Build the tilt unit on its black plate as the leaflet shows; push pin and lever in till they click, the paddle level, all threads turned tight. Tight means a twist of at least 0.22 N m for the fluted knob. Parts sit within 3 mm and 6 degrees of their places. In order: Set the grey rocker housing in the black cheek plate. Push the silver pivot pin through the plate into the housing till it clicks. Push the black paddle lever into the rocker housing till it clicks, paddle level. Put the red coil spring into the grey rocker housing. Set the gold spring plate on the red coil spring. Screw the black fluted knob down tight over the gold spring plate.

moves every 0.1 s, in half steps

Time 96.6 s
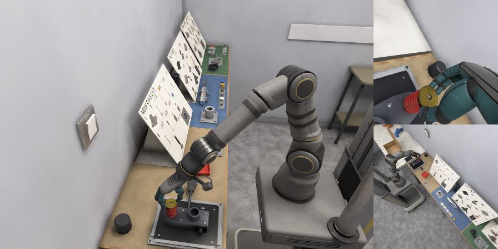C537 R487675379501600502403501475031t513516604i520561605m505559605e574587411

Rt499504500i500497500
hold
R500500500
hold
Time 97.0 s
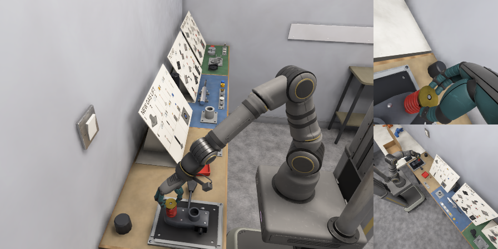C537 R487675379501600503403501475031t512516604i520561606m505559605e573587411

hold
hold
hold
R499504502
R499510502
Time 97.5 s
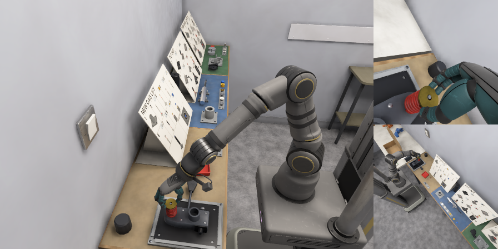C537 R487675379501600503403501475031t512516604i520560606m505559605e573587411

hold
hold
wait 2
Rt500502500i500499500m500499500
Rt500499500i500499500m500499500
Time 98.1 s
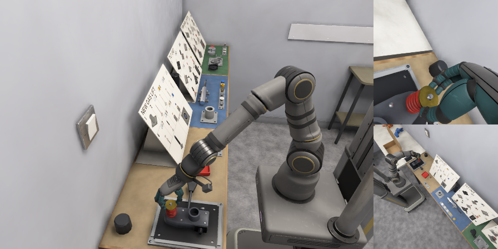C537 R487677379501600503403501475031t512516605i520561606m505559605e573587411

Ri500501500m500501500
Rt500498500i500502500m500502500
Rt500498500i500503500m500503500
Rt500497500i500503500m500503500
